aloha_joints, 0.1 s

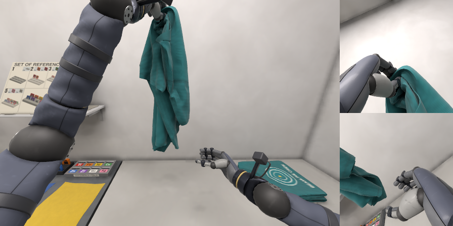R joints 56 63 -59 128 9 -36 155, 564 -124 1137, 44 90 -8, 90 -44 0, 51, tips 15 14 124, 21 80 125, 4 81 125, -12 81 122, -28 83 110. L joints 109 8 -35 71 22 -53 33, 625 22 1624, 92 -33 -22, -21 8 -97, 0, tips 20 -50 119, 19 -67 127, 3 -59 126, -13 -53 122, -27 -55 109. Torso joints 675. Base. Head 0 16. Camera 144 -1 1434, 96 0 -28, 0 -100 0
[1.907, 0.134, -0.616, 1.245, 0.378, -0.925, 0.572, 0.00, 0.020, -0.050, 0.119, 0.019, -0.067, 0.127, 0.003, -0.059, 0.126, -0.013, -0.053, 0.122, -0.027, -0.055, 0.109, 0.985, 1.093, -1.029, 2.232, 0.157, -0.623, 2.710, 0.54, 0.015, 0.014, 0.124, 0.021, 0.080, 0.125, 0.004, 0.081, 0.125, -0.012, 0.081, 0.122, -0.028, 0.083, 0.110, 0.675, 0.000, 0.000, 0.000, -0.001, 0.280]

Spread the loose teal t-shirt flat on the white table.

[1.906, 0.134, -0.615, 1.246, 0.376, -0.924, 0.574, 0.00, 0.021, -0.076, 0.102, 0.020, -0.034, 0.114, 0.004, -0.046, 0.120, -0.013, -0.053, 0.122, -0.027, -0.055, 0.109, 0.923, 0.995, -0.958, 2.261, 0.094, -0.789, 2.695, 0.52, 0.015, 0.015, 0.124, 0.021, 0.080, 0.125, 0.004, 0.080, 0.125, -0.012, 0.080, 0.122, -0.028, 0.082, 0.110, 0.676, 0.000, 0.000, 0.000, -0.001, 0.281]
